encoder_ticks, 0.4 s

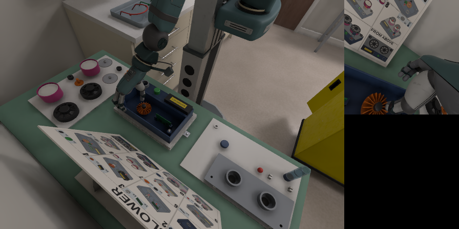R joints 109 47 108 -12 0, -115 -545 91, 0 0 -100, -33 -94 0, 61, tips 15 9 124, 24 85 126, 7 85 126. Torso joints 738. Base. Camera 195 -795 563, -28 51 -81, 82 57 6
3291,2585,3273,1913,2051,61,15,9,124,24,85,126,7,85,126,738,0,0,2048

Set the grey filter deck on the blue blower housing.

3290,2585,3274,1911,2051,61,15,9,124,23,85,125,7,85,126,738,93,-1,2042
